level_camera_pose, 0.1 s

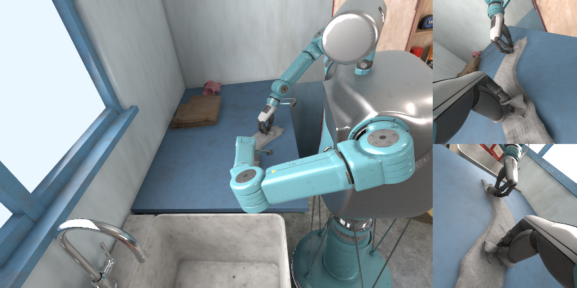R 116 763 1031, -5 100 -3, -84 -6 -54, 0, tips 15 36 125, 22 48 125, 4 47 125. L 15 763 828, 0 100 6, 5 6 -100, 0, tips 14 -35 124, 21 -49 125, 4 -48 125. Base. Camera 1634, -11 61 79, 99 17 0
R529691508495600497416494446000t500500500i500500500m500500500 L504691457500600506505506400000t500500500i500500500m500500500 B500500500

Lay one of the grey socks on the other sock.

R529691508495600497416494446018t500481501i500527502m500531501 L504691457500600506505506400018t501515500i500473502m500468502
